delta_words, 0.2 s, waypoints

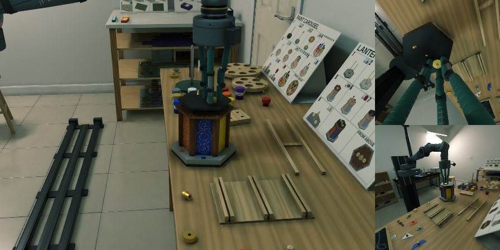R 64 350 908, 1 100 0, 95 -1 31, 25. Base. Camera 1360, 0 43 90, 100 0 0

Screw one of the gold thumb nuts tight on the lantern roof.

R right 2 away 1 cw 52 close 6 B500500500
